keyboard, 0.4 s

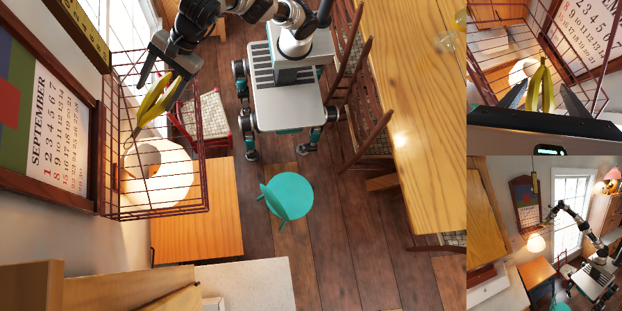R -242 800 421, -53 76 -38, -78 -27 57, 85. Camera 1449, -4 95 30, 100 4 0

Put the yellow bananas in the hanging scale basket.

> d48 r65 w5 k5 e1 j4 x1
